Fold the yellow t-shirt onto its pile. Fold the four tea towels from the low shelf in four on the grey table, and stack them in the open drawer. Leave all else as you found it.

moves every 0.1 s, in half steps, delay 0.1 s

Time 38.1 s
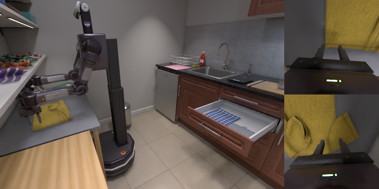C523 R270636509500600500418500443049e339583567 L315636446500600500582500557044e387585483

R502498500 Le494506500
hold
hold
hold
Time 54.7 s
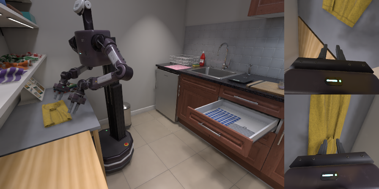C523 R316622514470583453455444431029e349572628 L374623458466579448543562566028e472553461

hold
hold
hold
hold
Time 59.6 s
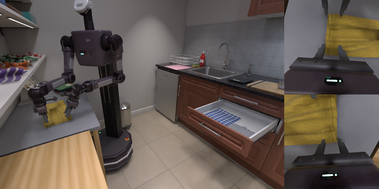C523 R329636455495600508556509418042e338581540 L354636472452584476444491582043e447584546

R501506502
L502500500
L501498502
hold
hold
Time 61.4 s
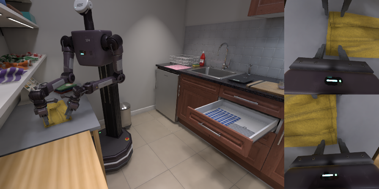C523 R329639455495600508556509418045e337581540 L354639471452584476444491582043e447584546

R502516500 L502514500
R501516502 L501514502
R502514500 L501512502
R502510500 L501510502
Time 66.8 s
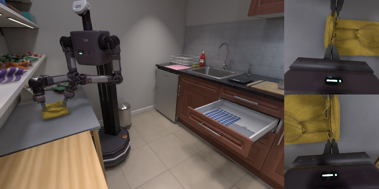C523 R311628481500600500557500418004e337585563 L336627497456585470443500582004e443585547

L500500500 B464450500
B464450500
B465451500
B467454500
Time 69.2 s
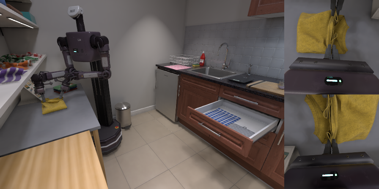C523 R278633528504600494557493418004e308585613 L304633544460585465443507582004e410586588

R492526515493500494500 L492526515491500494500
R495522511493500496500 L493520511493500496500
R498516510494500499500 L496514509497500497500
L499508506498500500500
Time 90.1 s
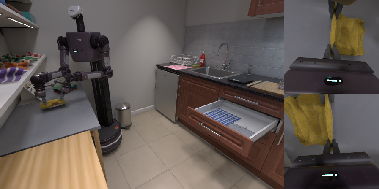C523 R295628506499600502557502418007e302581596 L318627522458587473443498582007e412585593

R499492506 L498492508498500500500
hold
hold
hold
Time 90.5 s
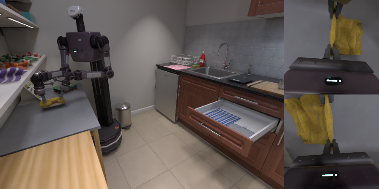C523 R294626508500600500556500417007e302582597 L317625523459587472443500582007e414586591

hold
hold
B499502500
B496509500
R502498500 B492521500
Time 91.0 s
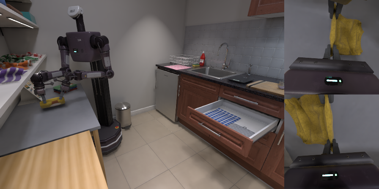C523 R295626508500600500556500417007e303582597 L318625523459587472443500582007e414586591

B487534499
B482545499
B479552499
B478554500
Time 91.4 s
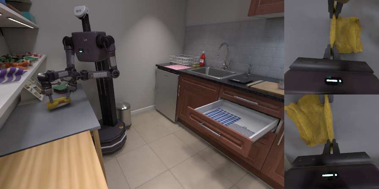C523 R312626508500600500556500417007e317582598 L335625524459587472443500582007e429585592

B479553500
B481549499
B484542499
B487531500
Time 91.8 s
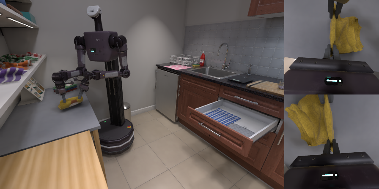C523 R338626509500600500556500417007e343581598 L361625525458586472444500583007e454586592

B492519500
hold
hold
hold
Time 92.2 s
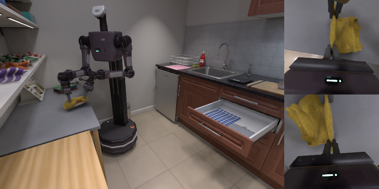C523 R345626509500600500556500417007e353581599 L368625525458586472444500583007e464586592

hold
hold
hold
hold
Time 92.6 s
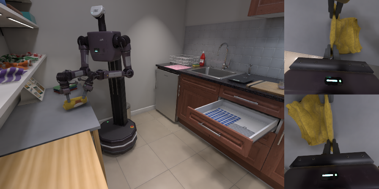C523 R344626509500600500556500417007e353582599 L367625525459587472444500583007e464586592

hold
hold
hold
hold
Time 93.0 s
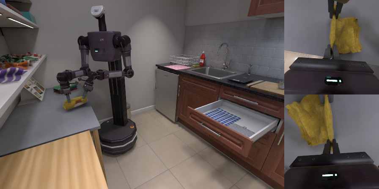C523 R344626509500600500556500417007e353582599 L367625525459587472444500583007e464586592

hold
R501492502e499492498 L501492502e496494501
R501478502e499480498 L501480502e496480501
R501464502e499464496 L501466502e496466499
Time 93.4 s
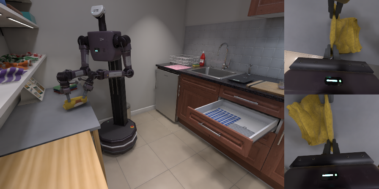C523 R345625509500600500556500417007e353581599 L367624525458587472444500583007e464585592

R500454502e499458496 L501454502e497460497
R500448502e501458494 L501448502e497460497
R502452500e501458494 L501450502e497462497
R502458500e499458496 L502458500e496460499
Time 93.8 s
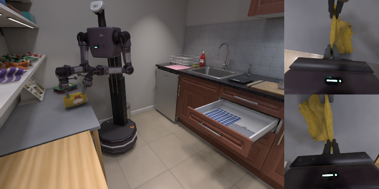C523 R344614509500600500556500417007e353573599 L367613525458586472444500583007e464577592

R501460502e499458498 L502462500e496460499
R500458502e499458498 L500460502e496460499
R501458502e499458496 L501458502e496460499
R501460502e499458496 L501460502e496460501
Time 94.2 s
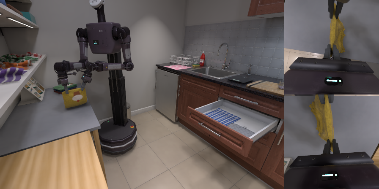C523 R344605509500600500556500417007e353564599 L367604525458587472444500583007e464568592

R501460502e499458498 L501460502e496460501
R500462502e497458497 L501462502e496460501
R500470502e497460497 L501470502e498460501
R502484500e499474498 L500484502e496474501
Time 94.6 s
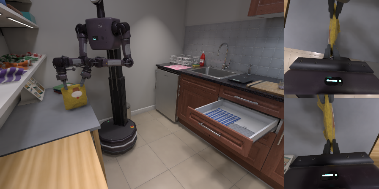C523 R344597509500600500556500417007e353555599 L367596525458587472444500583007e464559592

Le496492499
hold
R500498502
hold
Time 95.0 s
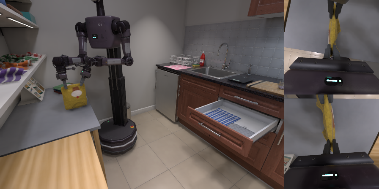C523 R344596509500600500556500417007e353551599 L367595525459587472444500583007e464555592

hold
L501498502
hold
hold
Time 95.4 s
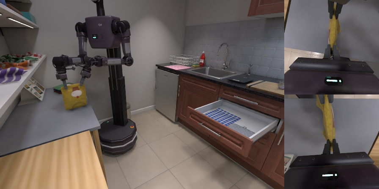C523 R344596509500600500556500417007e353551599 L367595525458587472444500583007e464555592

hold
L501498502
hold
hold
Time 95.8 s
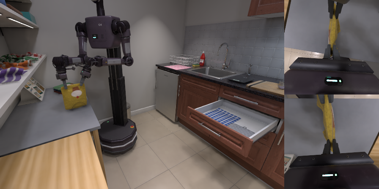C523 R344596509500600500556500417007e353551599 L367595525458587472444500583007e464555592

hold
hold
hold
Re507498489
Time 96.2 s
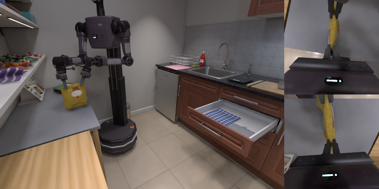C523 R344596509500600500556500417007e353551599 L367595525458587472444500583007e464555592

hold
Re507494487
hold
Re506494483
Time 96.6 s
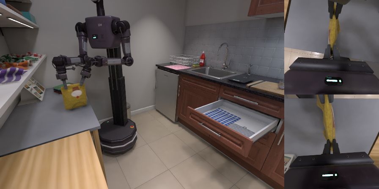C523 R344596509500600500556500417007e354551597 L367595525458587472444500583007e464556592

hold
hold
hold
hold
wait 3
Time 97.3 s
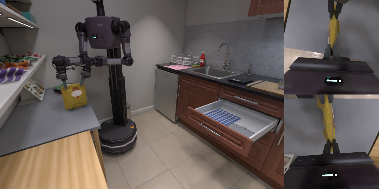C523 R344596509500600500556500417007e355550596 L367595525459587472444500583007e464556592

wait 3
Re493500504
hold
Re492504508
hold
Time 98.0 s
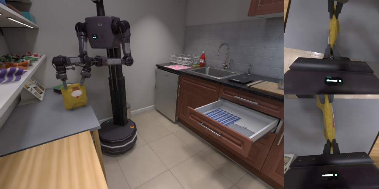C523 R344596509500600500556500417007e355551597 L367595525458587472444500583007e464555592

hold
hold
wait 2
B499501497
B498503494
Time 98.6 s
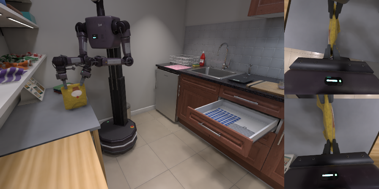C523 R344596509500600500556500417007e354551598 L367595525459587472444500583007e464556592

B497504490
B496505488
B496506486
B496507485
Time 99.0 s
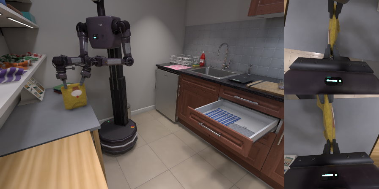C523 R343596512500600500554500416007e355551600 L367595527458587473446500584007e465556591

B495507485
B495507485
B496506486
B497505488
